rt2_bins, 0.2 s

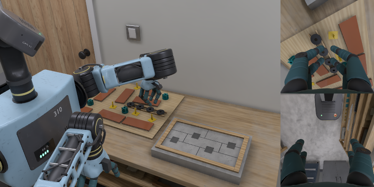R 284 -21 211, 0 0 -100, 0 100 0, 112, tips 19 -66 131, 19 66 131, -19 66 131, -19 -66 131. L 132 596 96, 0 0 -100, -45 -89 0, 14, tips 19 15 131, 19 -15 131, -19 -15 131, -19 15 131. Base. Camera 676 -406 832, -44 73 -52, 88 47 -7

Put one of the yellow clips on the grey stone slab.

0 128 128 128 128 128 128 0 128 128 128 128 128 128 128 128 128 128 128 128 129 118 122 128 128 134 223 128 128 128 128 128 128 128 128 128 128 128 128 128 128 128
